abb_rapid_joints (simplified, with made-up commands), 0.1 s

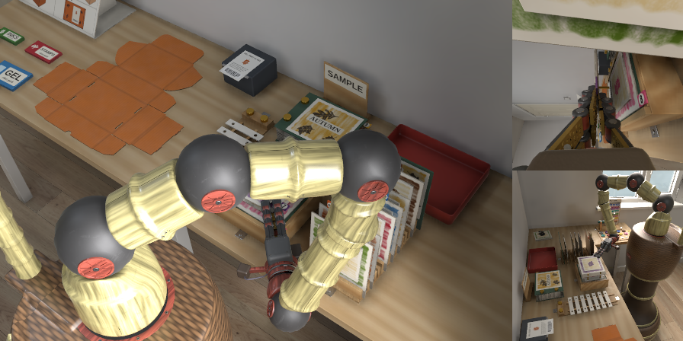R joints 44 63 26 116 94 87 -119, 443 -13 905, 72 69 -8, 0 -11 -99, 1. Torso joints 324. Base. Camera -253 -620 2075, 49 45 -75, 61 -79 -8
MoveAbsJ [43.9,62.6,25.9,115.5,93.7,86.8,-118.9], v10, fine, tool0;
g_MoveTo 1.4;
Set_torso [324.3];
Set_base [0.0,0.0,0.0];

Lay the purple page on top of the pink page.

MoveAbsJ [43.9,65.0,26.3,113.1,93.9,86.4,-119.6], v150, fine, tool0;
g_MoveTo 0.0;
